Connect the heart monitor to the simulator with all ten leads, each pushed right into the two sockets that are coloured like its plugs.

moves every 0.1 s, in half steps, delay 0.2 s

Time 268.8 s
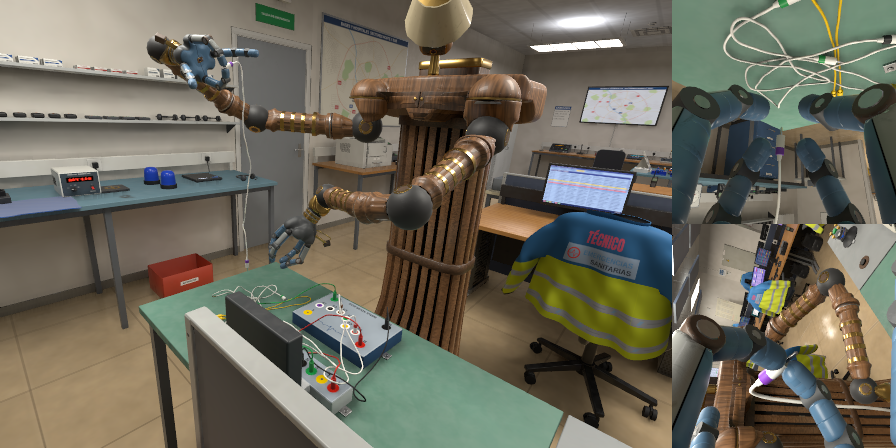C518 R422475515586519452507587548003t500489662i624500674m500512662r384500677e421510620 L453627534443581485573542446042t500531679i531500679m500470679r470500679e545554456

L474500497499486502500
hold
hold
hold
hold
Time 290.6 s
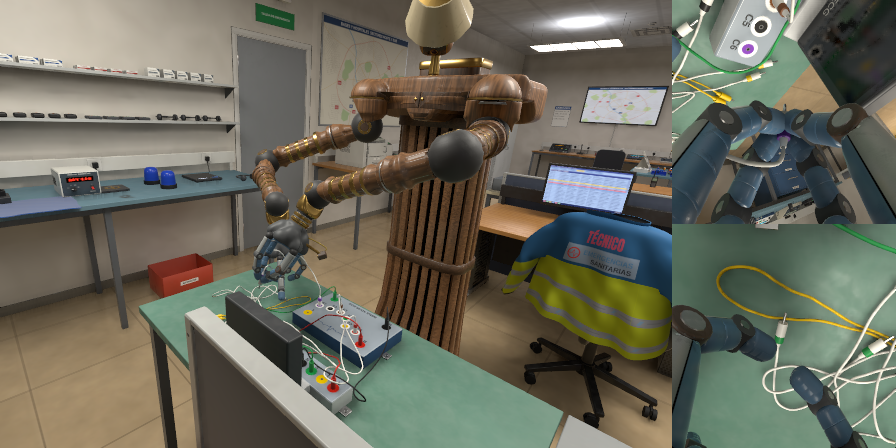C518 R461649529505600500401505487024t500478663i644500659m500522663r356500659e430555626 L452617475452584475556508418005t500512678i512501676m502486678r486501678e563520432

R504528502 L481534494526484482500t500478485i470499478m498535475r535499475
R502508501 L482538495527484480500e479528518
L483538493527486483500m498535474e478532520
L486540492525486484500
L492548493521488486500t500480486i473499480m498532477r532499477
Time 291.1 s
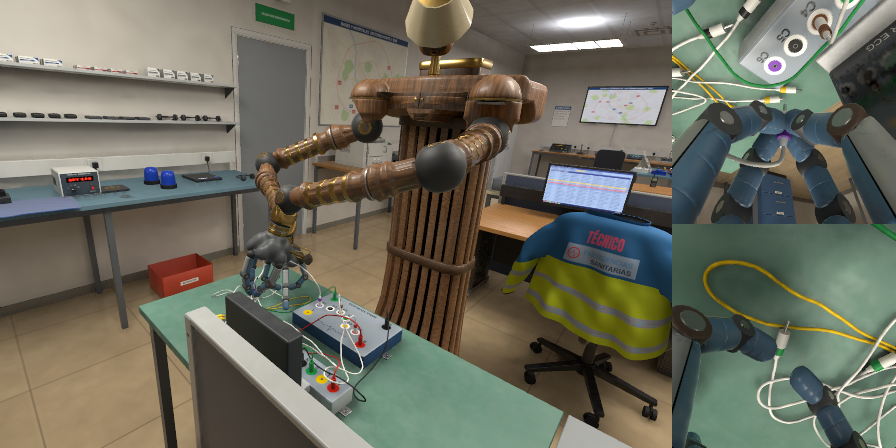C518 R461655529500600500401500484024t500478663i644500659m500522663r356500659e431557625 L446628474470595493569516430005t500512678i512501676m502487678r487501678e557527436

L494552494516492491500t500484490i479499486m498525483r525499483
L497550496507496495500
L503544499501498498500t500483489i478499485m498527482r527499482e490528515
L504526500t500484490i479499486m498526483r525499483e493516510
Le498504504
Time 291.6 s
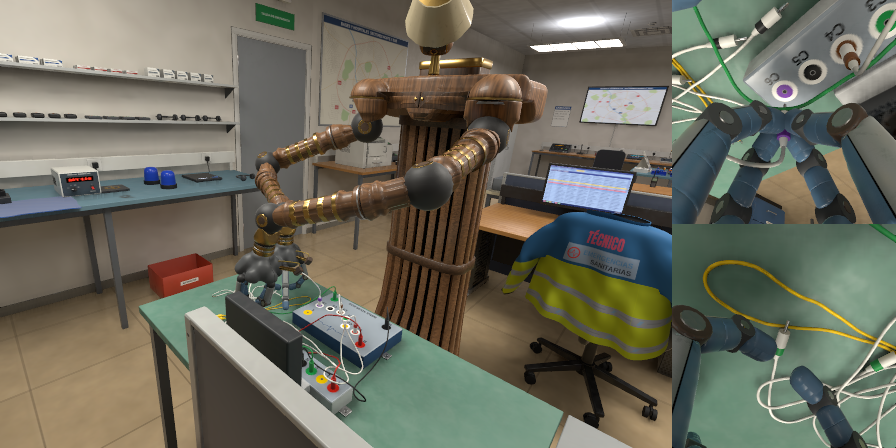C518 R461655529500600500401500484024t500478663i644500659m500522663r356500659e431557625 L445642473479598503576518437006t500512678i512501677m502486679r486501679e554538441

hold
hold
hold
hold
R501510503502494501500 L504500500500500509500
R499522506502488501500 L506502501498500517500
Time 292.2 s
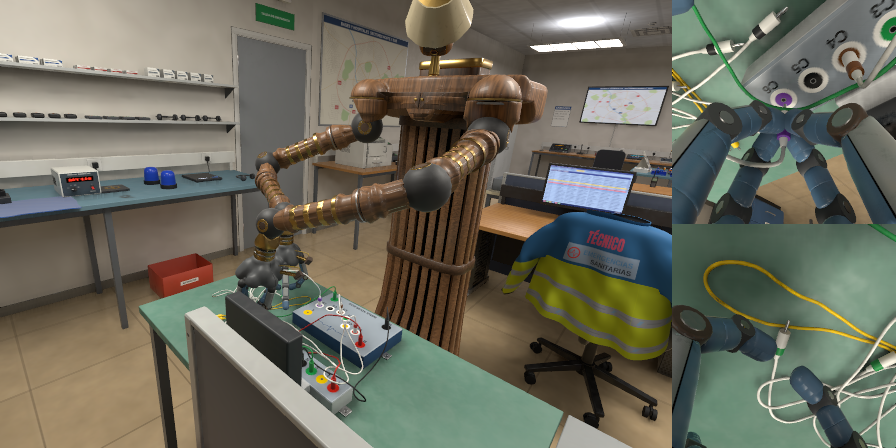C518 R461655529500600500401500484024t500478663i644500659m500522663r356500659e431557625 L445643473478598502576518437006t500512678i512501677m502486679r486501679e554538441

R498530508499488502500 L510502503497500519500t500483489i477499485m498527482r527499482
R497532510499490502500 L509500505498500517500t500484490i479499486m498526483r526499483
R498532508500494500500 L505500503499500511500
R501528503
R502520501e502506492
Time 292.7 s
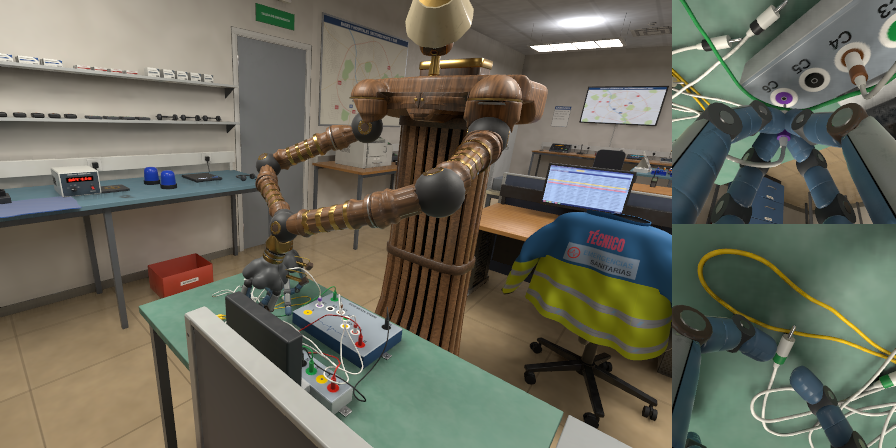C518 R460663531500600500403500475024t500478663i644500659m500522663r356500659e432559626 L445643474465594500572527436006t500512678i512501677m502486679r486501679e561540437

R503512499
R504506497
R507502495
R508500493
R508500493
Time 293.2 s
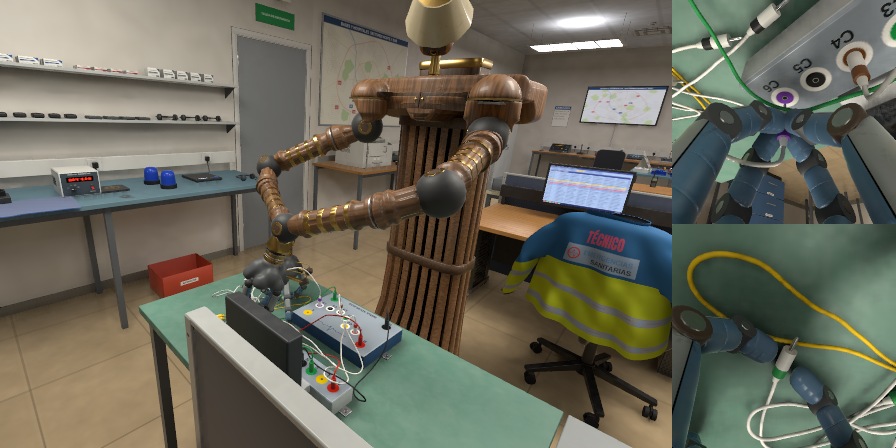C518 R461666531500600500403500475023t500479662i644500659m500522663r356500659e432560624 L445643474465594500572527436006t500512678i512501677m502486679r486501679e561540437

R506500494
R507500495
Rt500498502i503499497
hold
Rt500501501m500497500r498500498
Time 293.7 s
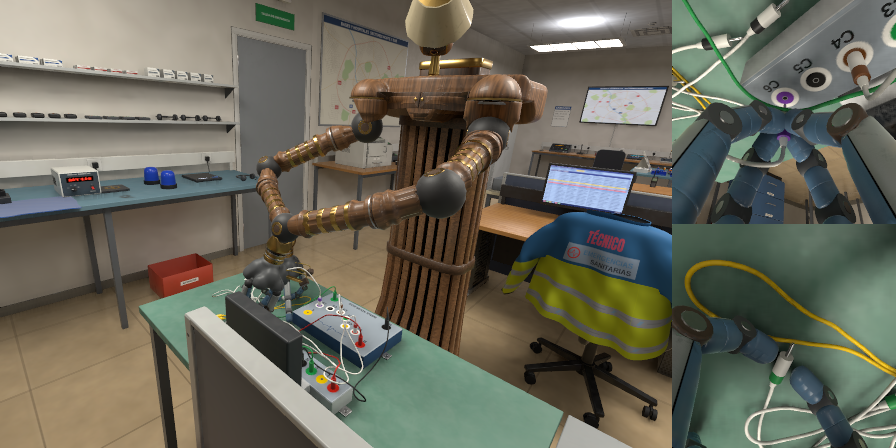C518 R461666530500600500403500475023t500479662i643501660m500522663r356500659e432561623 L445644474465594500572527436006t500512678i512501677m502486679r486501679e561540437

Rt500504501i503499497m500495500
hold
R504500497t500504501i503499497m500495500
Rt500505500m500495500
Rt500505500m500495500
Rt500503498i503499497m500496497
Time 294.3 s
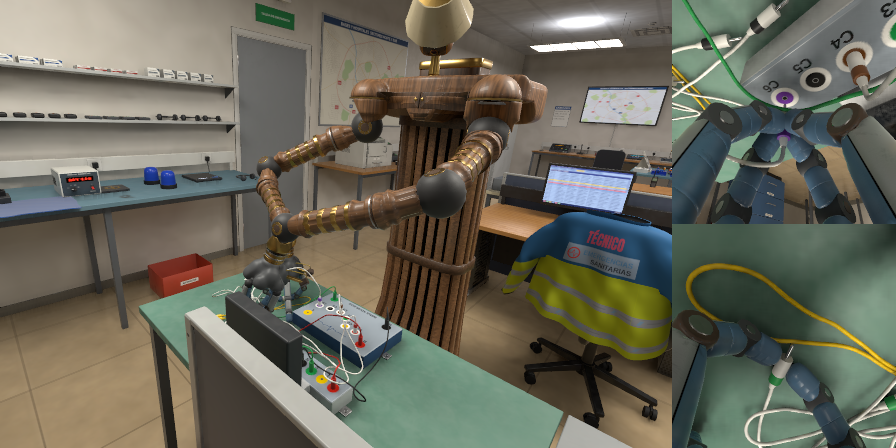C518 R462666529500600500403500475012t500484663i642501661m500516663r357500660e433561623 L445644473465594500572527436006t500512678i512501677m502486679r486501679e561540437

Rt500509493i501499499m500486490r501500500
Rt500514488i497499502m501478482r504500503
Rt500515488i493499505m501477481r507500506
Rt500514489i493499506m501479483r507500505
Rt500514489i494499505m501479483r507500505
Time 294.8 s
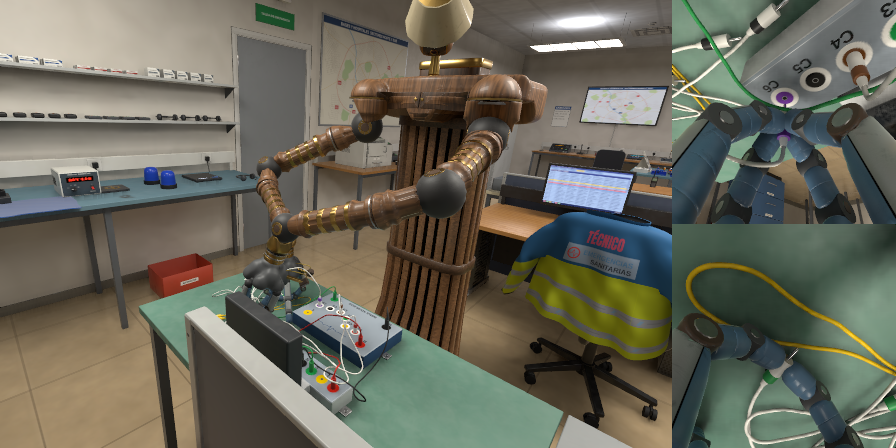C518 R462666529500600500403500475005t500488662i638501665m499512661r362500664e433561623 L445644473465594500572527436006t500512678i512501677m502486679r486501679e561540437

Ri494499504m501479482r507500505
Rm502480483r508500506
Rt500511492m502483487
Rt500509494i497499502m502486490r505500504
Rt500506495i499500500m502490493r503500502
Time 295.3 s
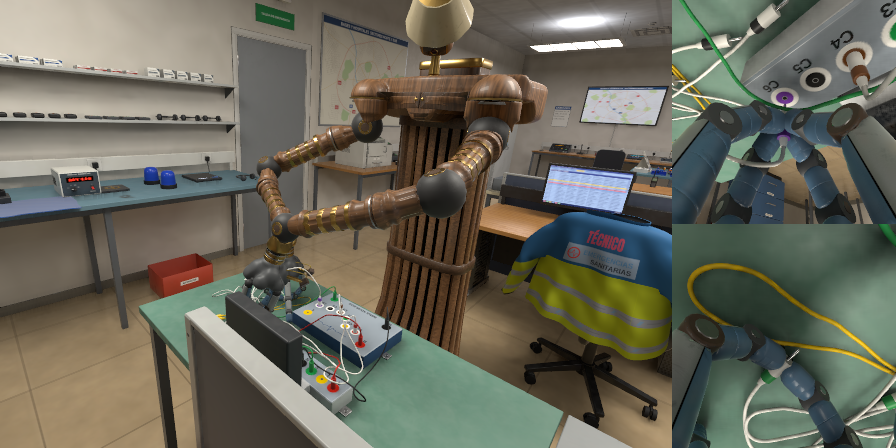C518 R462666529500600500403500475004t500488662i634500668m498512661r364500666e433561623 L445644473465594500572527436006t500512678i512501677m502486679r486501679e561540437

Rt500504497i502500499m502493496r501500500
Rt500503498i504500497m502496498r498500499
Ri505500496r497500497
Ri505500496r495500496
hold
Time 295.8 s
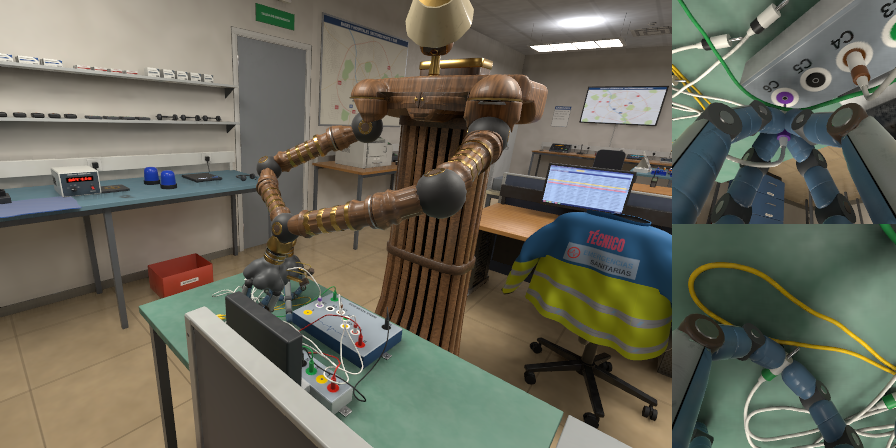C518 R462666529500600500403500475005t500488662i635500666m499512662r365500667e432561623 L445644474465594500572527436006t500512678i512501677m502486679r486501679e561540437

Rr495500496
L504496500
hold
hold
Ri504499497r496500497
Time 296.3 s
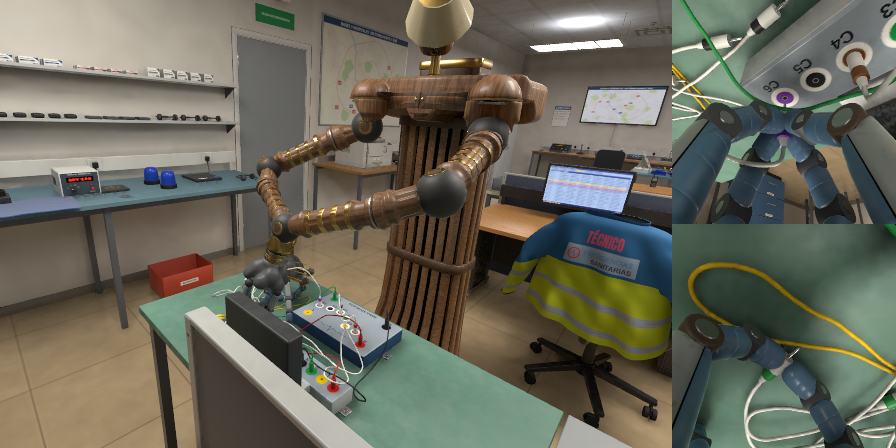C518 R462666529500600500403500475005t500488662i637501665m499512662r363500665e432561623 L445643473465594500572527436006t500512678i512501677m502486679r486501679e561540437

R502502501
hold
hold
L502488501498498499500
L501478503496498498500
L499468502
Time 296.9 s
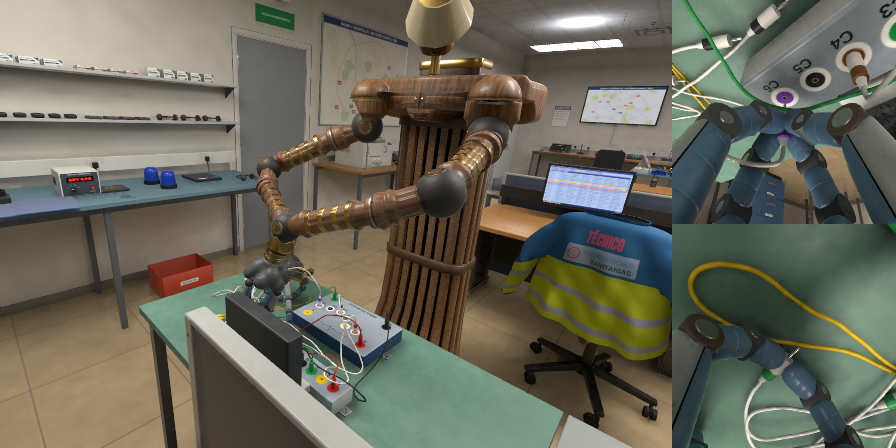C518 R462666529500600500403500475005t500488662i638501664m499512662r359500662e432561623 L446643473465594500573527437006t500512678i512501677m502486679r486501679e561539437

L498460499e495474497
L501456498
L504456500
L508462502
L512470502
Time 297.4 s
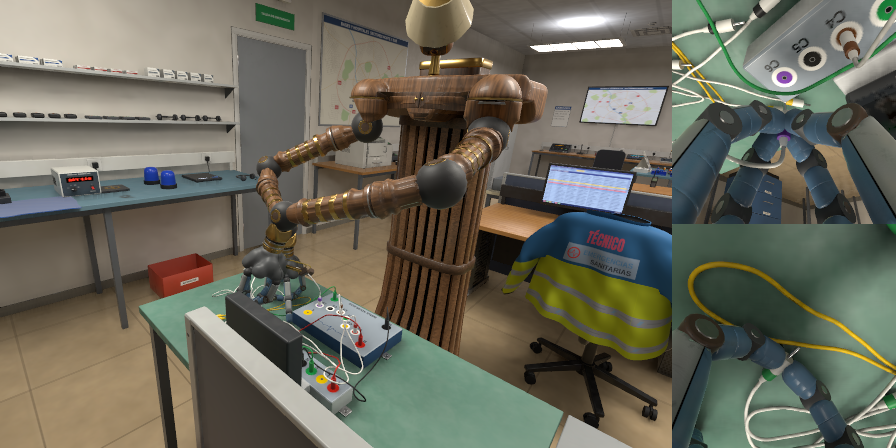C518 R462666529500600500403500475005t500488662i639501664m500512662r359500662e432561623 L445634474466594498573525437006t500512678i512501677m502486679r486501679e560533435

L522482505
L526494507
L526508507e510502494
L522520505e505508498
L514532503e501516503
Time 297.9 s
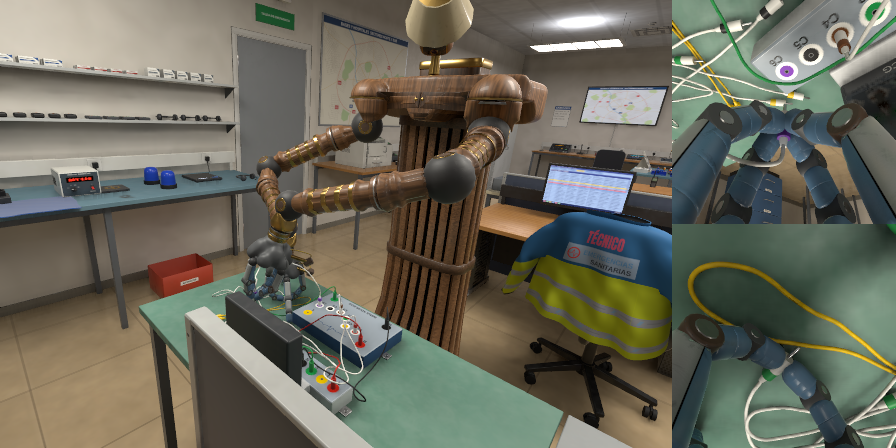C518 R462666529500600500403500475005t500488662i639501664m500512662r359500662e432561623 L449629475466594498573525437006t500512678i512501677m502486679r486501679e564531433

L508538502
L502538501
L497536501
L495532497
L491524495
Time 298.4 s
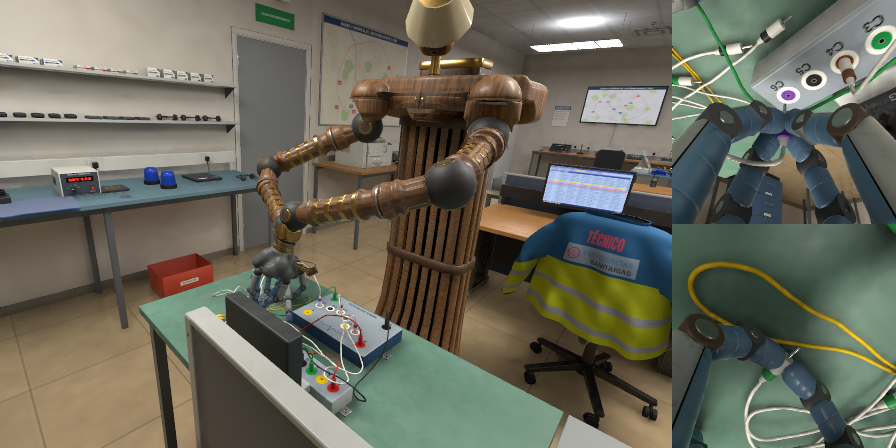C518 R462666529500600500403500475005t500488662i639501664m500512662r359500662e432561623 L451638475466594499573525437006t500512678i512501677m502486679r486501679e563536434

L487514495
L484506496
L484500496
L488498496
L493498496
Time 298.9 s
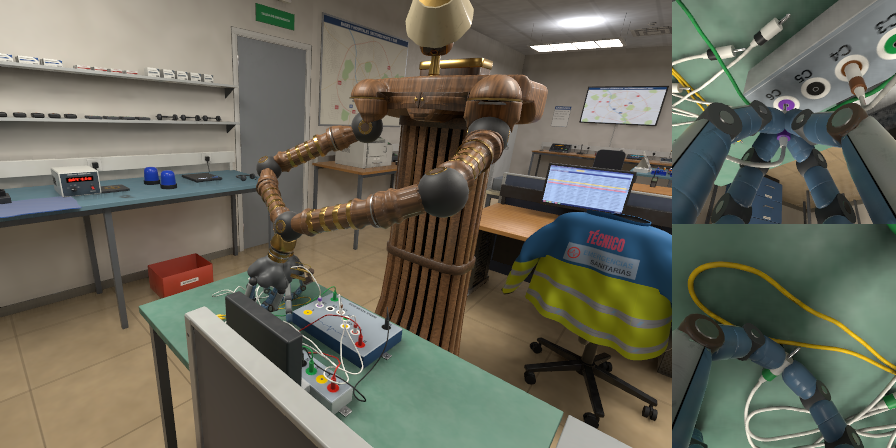C518 R462666529500600500403500475005t500488662i639501664m500512662r359500662e432561623 L447643474466594499573525437006t500512678i512501677m502486679r486501679e560539437

L498498499
L500498500
hold
hold
L500502500
L497508501502500501500
